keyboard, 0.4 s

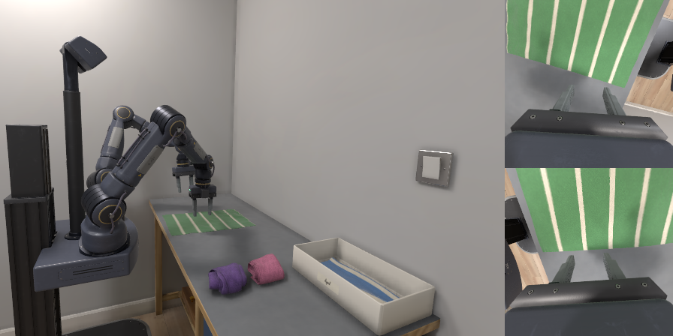R -204 384 1227, 0 100 0, 91 0 42, 55. L -335 341 1481, 11 99 -7, -81 5 -58, 55. Base. Camera 1231, 1 14 99, 100 -4 0

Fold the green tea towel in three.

L> d14 f33 s7 i3 e8 j4
